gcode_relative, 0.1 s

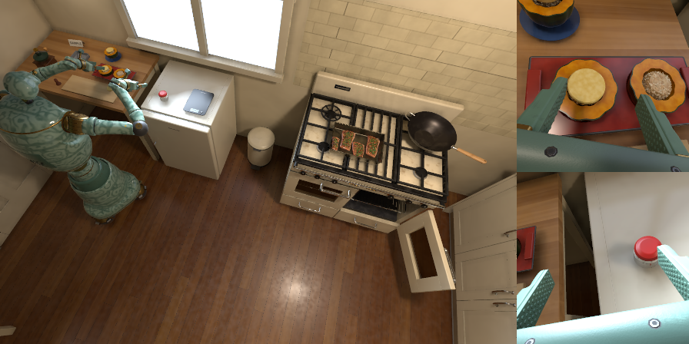R 527 -331 1076, 76 0 -65, 0 -100 1, 110. L 663 68 989, 72 -21 -66, -28 -96 0, 73. Base. Camera -561 -1398 2474, 44 8 -90, 26 -96 4

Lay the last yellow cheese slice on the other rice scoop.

T2 G91 G1 X-20.1 Y-11.1 Z1.0 A0.0 B-0.1 C-2.0 S73.8
